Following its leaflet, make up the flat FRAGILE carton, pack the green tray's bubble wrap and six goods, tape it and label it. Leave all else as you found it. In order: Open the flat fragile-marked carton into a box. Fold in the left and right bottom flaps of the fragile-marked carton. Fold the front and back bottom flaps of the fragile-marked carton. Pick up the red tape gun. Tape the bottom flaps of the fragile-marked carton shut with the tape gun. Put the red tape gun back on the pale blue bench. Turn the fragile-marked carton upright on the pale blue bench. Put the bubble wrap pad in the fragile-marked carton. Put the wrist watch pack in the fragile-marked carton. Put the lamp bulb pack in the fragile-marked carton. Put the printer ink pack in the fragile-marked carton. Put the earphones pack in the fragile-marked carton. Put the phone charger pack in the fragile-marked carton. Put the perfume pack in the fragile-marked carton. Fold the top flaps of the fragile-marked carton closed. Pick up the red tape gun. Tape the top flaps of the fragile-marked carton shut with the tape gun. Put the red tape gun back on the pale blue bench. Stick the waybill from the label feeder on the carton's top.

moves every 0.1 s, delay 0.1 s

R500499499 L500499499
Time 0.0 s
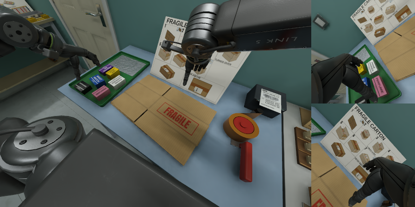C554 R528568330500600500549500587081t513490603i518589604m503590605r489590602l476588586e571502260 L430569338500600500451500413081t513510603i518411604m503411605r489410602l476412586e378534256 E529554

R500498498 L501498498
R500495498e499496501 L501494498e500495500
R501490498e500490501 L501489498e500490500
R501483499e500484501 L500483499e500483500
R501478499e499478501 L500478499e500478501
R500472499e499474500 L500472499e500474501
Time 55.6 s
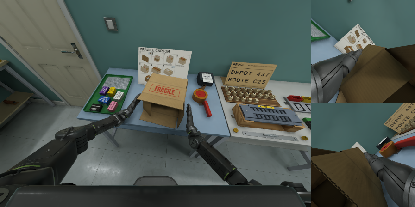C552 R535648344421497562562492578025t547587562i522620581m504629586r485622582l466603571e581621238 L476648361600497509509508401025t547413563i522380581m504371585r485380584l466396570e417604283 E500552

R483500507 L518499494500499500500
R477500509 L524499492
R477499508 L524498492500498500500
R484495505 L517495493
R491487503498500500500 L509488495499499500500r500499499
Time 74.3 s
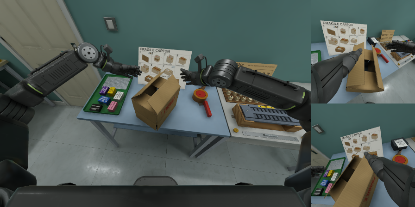C552 R522588345420560505529531591025t547587562i522620582m503629586r485621582l467603571e610562278 L471585345561564454465469411025t547413562i523380581m503371586r485378581l467397572e391565287 E500552

R542529495522461480500 L455517479536530508500
R542529495522460481500 L455519478536530508500
R542530495521460481500 L455520478536530508500
R542531496521459482500 L455521478536530509500e477498462
R542533497521459482500 L455521478536530509500
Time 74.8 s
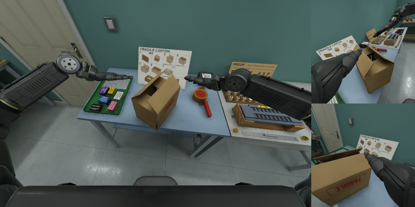C552 R538599343439579488485503599025t547587562i522620582m503629586r485621582l467603571e617561267 L454593338539587470435503424025t547413562i523380581m503371586r485378582l467397572e380567273 E500552

R541535499520458484500 L454521477536530509500
R541537500520457484500 L456521478534529508500
R541539501519456485500e491514512 L468515484525521506500
R541542502518455486500e488515516 L482509491
R542544503517455486500
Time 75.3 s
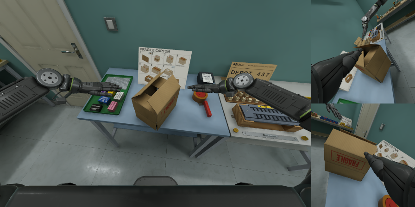C552 R556614343468593485433489573025t547587562i522620582m503629586r485621582l467603571e616566266 L436601332523597503411523461025t547413562i523380581m504371586r485378582l467397572e372565257 E500552

R543545504517455486500
R543545504517455486500
R540542503516457486500
R529531501511469490500
hold
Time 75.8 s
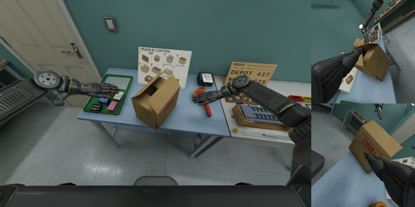C552 R575634345494600497401495513025t547587562i522620582m503629586r485621582l467603571e610573274 L434602331522597506409523466025t547413562i523380581m503371586r485378582l467397572e371564255 E500552

R507506499503492497500
hold
hold
hold
hold
hold
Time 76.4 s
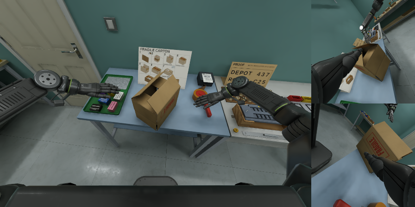C552 R578637345498600500400498502025t547587562i522620582m503629586r485621582l467603571e608574276 L434602331522597506409523466025t547413562i523380581m503371586r485378582l467397572e371564255 E500552

R500500500
hold
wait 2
R500499499 B501499500
B508495500
B520488501
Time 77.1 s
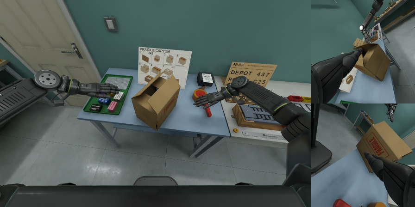C552 R578637345498600500400498502025t547587562i522620582m503629586r485621582l467603571e608574277 L434602331522597506409523466025t547413562i523380581m503371586r485378582l467397572e371564256 E500552

B531481501
B537478501
B536479501
B527484501
B513492501
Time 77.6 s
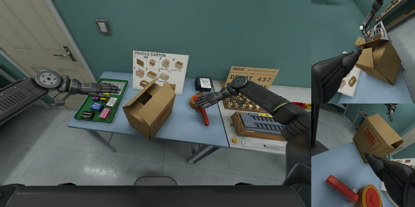C553 R577638345498600499400498502025t547587562i522620582m503629586r485621582l467603571e605574273 L434603331522597506409522466025t547413562i523380581m503371586r485378582l467397572e369564252 E500552

hold
hold
hold
hold
hold
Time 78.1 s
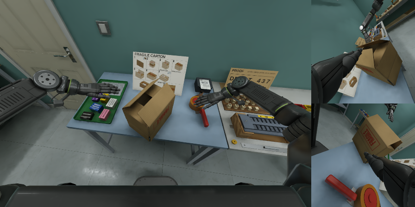C552 R578636346498600500400498502025t547587562i522620582m503629586r485621582l467603571e609574278 L435602331522597507409523466025t547413562i523380581m503371586r485378582l467397572e372564257 E500552

hold
hold
hold
hold
hold
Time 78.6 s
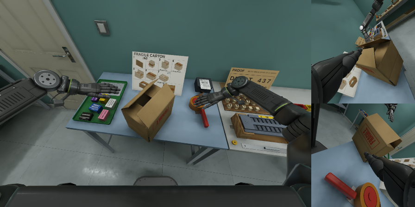C552 R578637345498600500400498502025t547587562i522620582m503629586r485621582l467603571e608574277 L434602331522597506409523466025t547413562i523380581m503371586r485378582l467397572e371564255 E500552

hold
hold
hold
Rt501499501i500500501
Rt513488507i499494507m500498502r500499501
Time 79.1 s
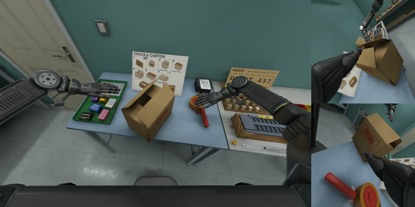C552 R578637345498600500400498502025t547587562i522620582m503629586r485621582l467603571e608574276 L434602331522597506409523466025t547413562i523380581m503371586r485378582l467397572e371564255 E500552

Rt519465522i497487513m500487511r501493507l501498503
Rt505441535i496475519m500473517r502486512l504495506
Rt471426535i497475515m500470514r504474517l507490511
Rt450436520i498483509m500475507r503480512l508489510
Rt462461505r502486507
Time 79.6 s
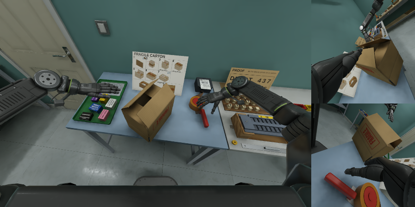C552 R578637345498600500400498502057t555530599i518597601m503603603r488606595l471598578e608574276 L434602331522597506409523466025t547413562i523380581m503371586r485378582l467397572e371564255 E500552

Rt482480498r501493503l502497503
Rt494492498l501497502
Rt494497499
R501509500t496505501i500492502m500494501r500495500l501495503
R505533503500500499500t497511501i500486501m500489500r500489500l501492504
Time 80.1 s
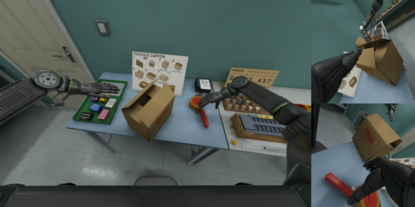C552 R578637345498600500400498502081t515490603i518590604m503590605r490591602l476589585e608574277 L434602331522597506409523466025t547413562i523380581m503371586r485378582l467397572e371564255 E500552

R507547504500500498500t499512501i500486501m500488500r500489500l501492504
R506540503t500511500i500490500m500488500r500489500
Rt500510500i500496500m500489500r500489500l500494503
Rt500503500i500496500m500495500r500496500l500491502
R501502498t500504500i500497500m500496500r500496500
